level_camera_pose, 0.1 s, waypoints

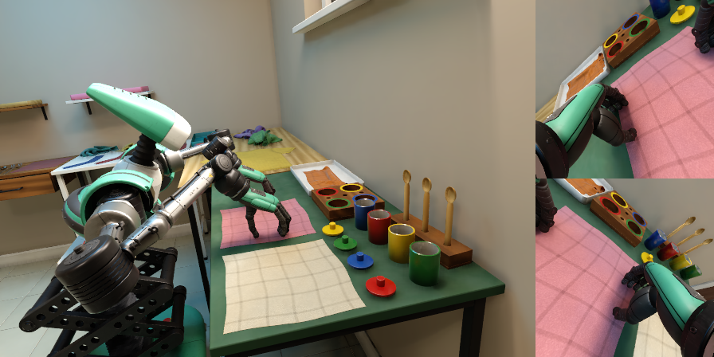R -43 394 752, 1 100 1, 99 -1 16, 50, tips 15 14 124, 21 79 125, 4 80 125, -12 80 122, -28 82 109. L -75 394 944, 2 100 -1, -99 2 -16, 49, tips 15 -15 124, 21 -78 126, 4 -79 125, -13 -79 121, -28 -81 110. Base. Camera 1189, -4 31 95, 99 11 0
R489599438501600501599499516050t500500500i500500500m500500500r500500500l500500500 L481599486502600499401502484049t500500500i500500500m500500500r500500500l500500500 B500500500

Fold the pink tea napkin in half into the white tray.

R489600438501600501599499516045t500507500i500497499m500498500r500495500l500496500 L481600486501600501401502484045t501495500i499503500m500502500r500505500l500504500
